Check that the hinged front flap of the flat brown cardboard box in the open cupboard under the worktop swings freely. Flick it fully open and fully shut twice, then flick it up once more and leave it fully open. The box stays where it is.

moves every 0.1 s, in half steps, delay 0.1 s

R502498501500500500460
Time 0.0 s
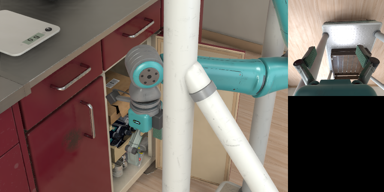C535 R499691462500600500554500584096

R502506513503500505460
R502518536505500510460
R505532562510500515460
R507544583514500523460
R508548594516500525460
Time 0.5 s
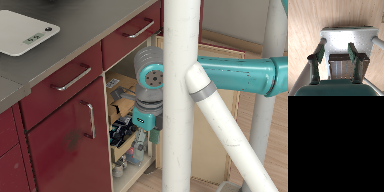C535 R499697472492600505554500584050

R508546594518500526460
R508542588518500524500
R506540579515500521500
R506536573513500520500
R505532568513500518500
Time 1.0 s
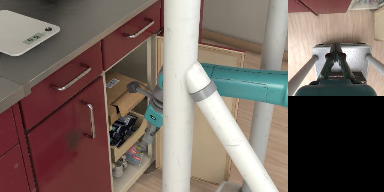C535 R501709495471594517554501584000

R507530564513500518500
R505530562512500518500
R505532564512502516500
R506532566512502516500
R507534569513500518500
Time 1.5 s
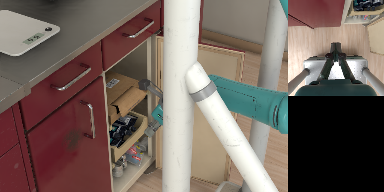C535 R502718512457586527554501584000

R506534573513500520500
R506538579515500521500
R508544588517500521500
R508546594516500523500
R507546598516500525500
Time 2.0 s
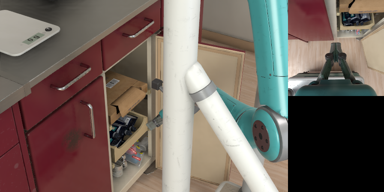C535 R504730534441572537554500584000

R508546596516500523500
R509544592516500523500
R509542586516500523500
R508538581515500521500
R506530566510500515500
